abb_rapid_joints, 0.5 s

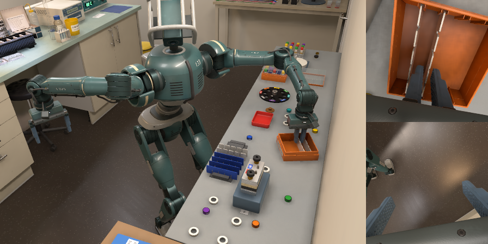R joints 121 27 69 110 62 86 40, 57 -589 192, 0 0 -100, 0 -100 0, 110. L joints 95 44 -103 80 95 -83 -1, 538 278 39, -2 1 -100, -59 -81 0, 14. Torso joints 344. Base. Camera 1226 -757 915, -70 46 -55, 57 82 -5
T_ROB_R: MoveAbsJ [121.0,26.6,69.4,109.8,62.4,85.7,39.7], vmax, fine, tool0;
T_ROB_R: g_MoveTo 110.0;
T_ROB_L: MoveAbsJ [95.4,43.9,-102.5,79.7,95.5,-83.3,-1.0], vmax, fine, tool0;
T_ROB_L: g_MoveTo 13.8;
Set_torso [343.5];
Set_base [0.0,0.0,0.0];

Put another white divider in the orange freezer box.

T_ROB_L: MoveAbsJ [97.2,44.1,-101.5,79.8,96.3,-85.7,-1.0], vmax, fine, tool0;
Set_base [0.0,0.1,0.0];
